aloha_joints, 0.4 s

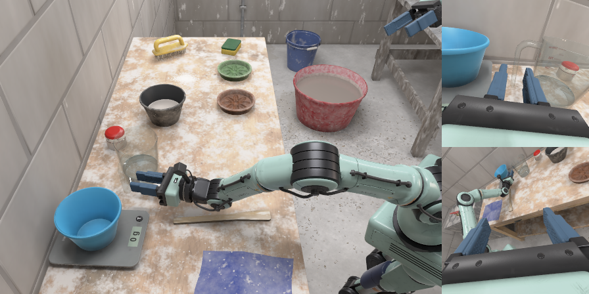R joints -1 -30 4 118 42 64 129, 252 -89 392, 38 81 -45, 72 -56 -41, 94. L joints 50 42 20 90 -9 -51 159, 552 577 88, 85 52 -5, 52 -85 0, 30. Torso joints 335. Camera -110 928 847, 53 -53 -66, -70 -71 0
[0.868, 0.735, 0.350, 1.576, -0.165, -0.887, 2.771, 0.32, -0.013, -0.517, 0.066, 2.054, 0.739, 1.123, 2.259, 1.00, 0.335]

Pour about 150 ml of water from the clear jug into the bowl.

[0.875, 0.850, 0.427, 1.343, -0.181, -0.751, 2.712, 0.32, -0.013, -0.518, 0.067, 2.054, 0.739, 1.124, 2.260, 1.00, 0.335]
